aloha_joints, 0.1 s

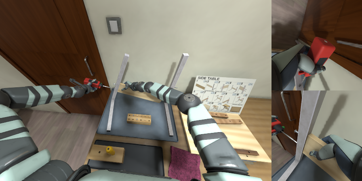R joints 87 2 71 57 15 -2 -22, 625 163 163, -12 72 -68, 98 18 1, 9, tips 15 28 105, 19 51 105, 4 49 105, -10 48 102. L joints 128 54 17 100 2 19 102, 631 381 211, 97 -24 1, -8 -31 95, 28, tips 10 -14 104, 20 -52 106, 3 -56 105, -11 -61 101. Torso joints 709. Base. Head 6 48. Camera 134 10 701, 67 6 -74, 10 -100 0
[2.234, 0.942, 0.292, 1.739, 0.035, 0.340, 1.778, 0.35, 0.010, -0.014, 0.104, 0.020, -0.052, 0.106, 0.003, -0.056, 0.105, -0.011, -0.061, 0.101, 1.519, 0.035, 1.239, 1.000, 0.255, -0.030, -0.378, 0.11, 0.015, 0.028, 0.105, 0.019, 0.051, 0.105, 0.004, 0.049, 0.105, -0.010, 0.048, 0.102, 0.709, 0.000, 0.000, 0.000, 0.097, 0.835]

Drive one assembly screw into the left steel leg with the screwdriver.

[2.227, 0.936, 0.296, 1.739, 0.036, 0.344, 1.783, 0.16, 0.018, -0.065, 0.076, 0.015, -0.021, 0.091, 0.004, -0.042, 0.098, -0.011, -0.053, 0.100, 1.517, 0.034, 1.238, 0.996, 0.251, -0.033, -0.383, 0.00, 0.015, 0.075, 0.071, 0.016, 0.021, 0.088, 0.004, 0.034, 0.097, -0.010, 0.046, 0.100, 0.709, 0.000, 0.000, 0.000, 0.097, 0.835]
